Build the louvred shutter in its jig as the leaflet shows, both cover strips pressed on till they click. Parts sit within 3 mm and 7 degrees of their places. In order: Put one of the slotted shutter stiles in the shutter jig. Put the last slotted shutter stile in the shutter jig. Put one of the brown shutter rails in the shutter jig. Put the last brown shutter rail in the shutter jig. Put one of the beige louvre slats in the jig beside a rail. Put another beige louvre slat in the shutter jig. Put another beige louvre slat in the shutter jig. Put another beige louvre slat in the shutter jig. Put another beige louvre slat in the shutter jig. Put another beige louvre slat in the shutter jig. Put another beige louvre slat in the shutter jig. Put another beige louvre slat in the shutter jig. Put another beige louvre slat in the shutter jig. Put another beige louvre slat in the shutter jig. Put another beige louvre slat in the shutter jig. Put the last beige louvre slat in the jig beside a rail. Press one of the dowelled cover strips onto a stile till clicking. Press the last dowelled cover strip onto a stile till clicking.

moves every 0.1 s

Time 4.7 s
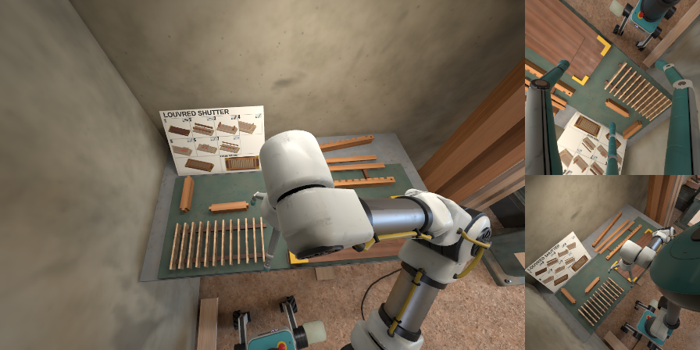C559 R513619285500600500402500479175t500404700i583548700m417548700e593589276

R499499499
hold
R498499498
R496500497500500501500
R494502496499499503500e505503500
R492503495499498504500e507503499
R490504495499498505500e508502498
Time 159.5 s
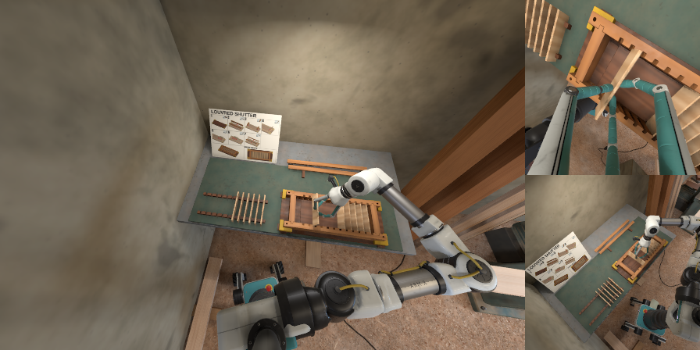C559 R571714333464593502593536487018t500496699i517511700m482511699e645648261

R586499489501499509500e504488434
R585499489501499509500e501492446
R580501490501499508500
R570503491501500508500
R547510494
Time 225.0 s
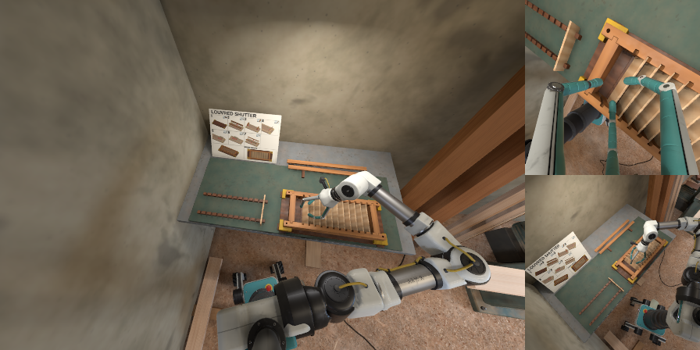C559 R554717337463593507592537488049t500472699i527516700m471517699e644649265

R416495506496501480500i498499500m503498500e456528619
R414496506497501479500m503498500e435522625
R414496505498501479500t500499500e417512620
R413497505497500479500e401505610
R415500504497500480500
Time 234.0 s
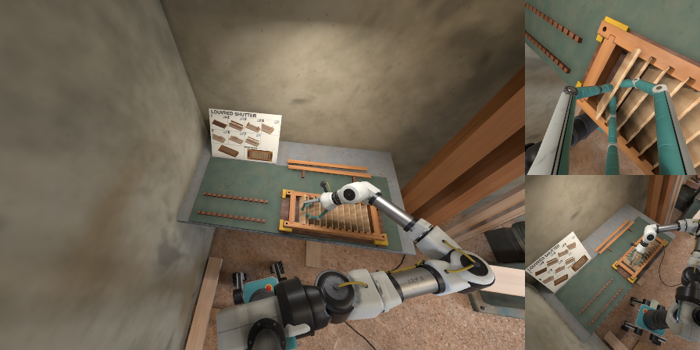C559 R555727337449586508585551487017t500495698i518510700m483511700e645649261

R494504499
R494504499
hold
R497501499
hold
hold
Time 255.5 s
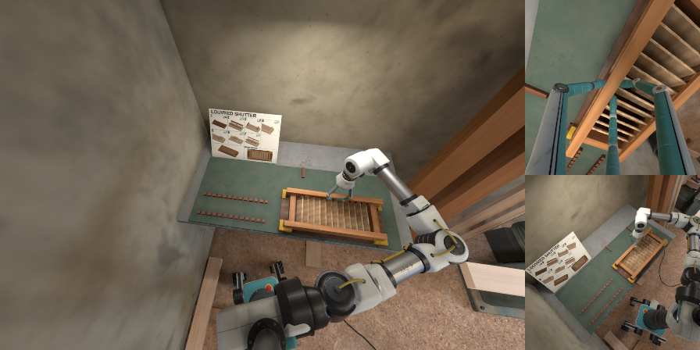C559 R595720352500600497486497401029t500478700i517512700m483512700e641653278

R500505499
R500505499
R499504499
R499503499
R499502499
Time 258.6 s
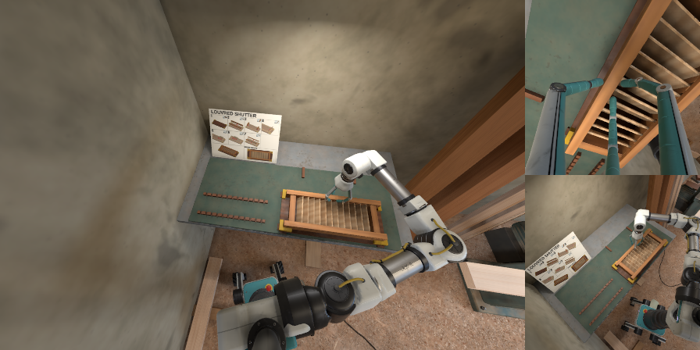C559 R595722352501600496485496401040t500472700i522514699m479514700e641653279

R499439499t500498499i504501501
R499434499t500500499
R499440499t500501500
R499453499e498493509
R499469498
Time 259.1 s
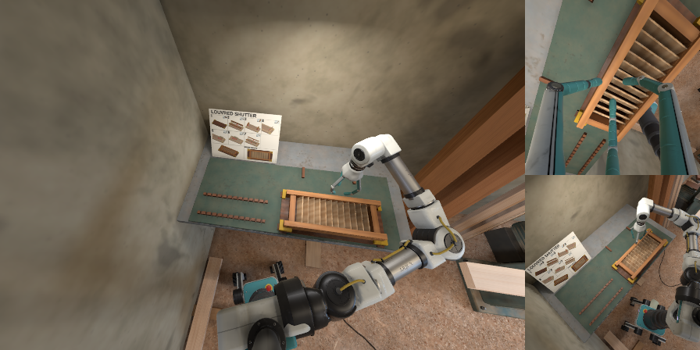C559 R595699352501600496485497401046t500470700i526515700m475515700e639651282

R499483498
hold
R499497499
hold
hold
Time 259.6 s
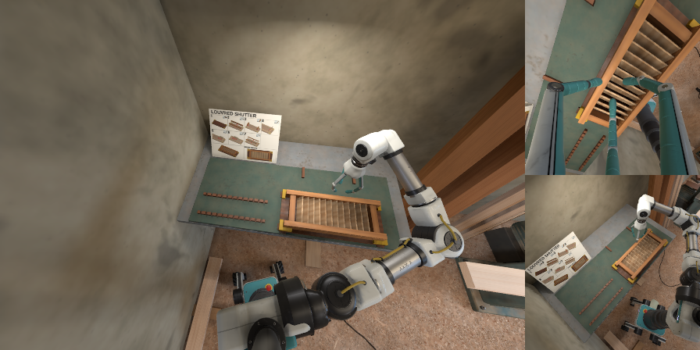C559 R595695352501600496486496401046t500471700i526515700m475515700e639650284

hold
hold
hold
hold
hold
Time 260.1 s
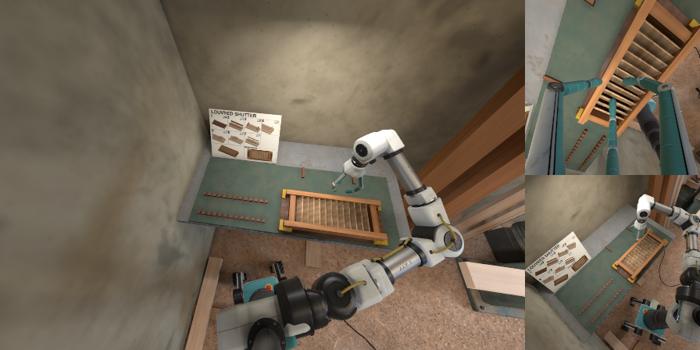C559 R595695352501600496486496401046t500471700i526515700m475515700e639650284

hold
hold
hold
hold
hold
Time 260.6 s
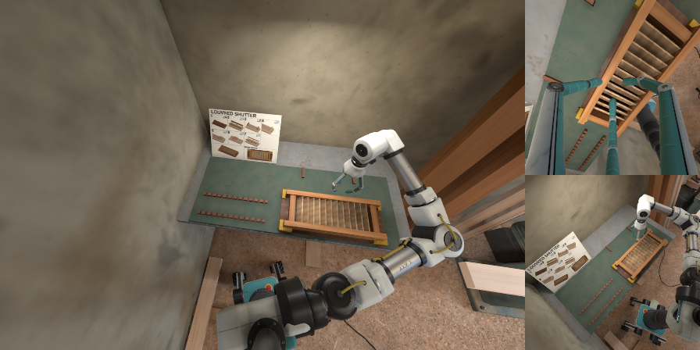C559 R595695352501600496486496401046t500471700i526515700m475515700e639650284

done
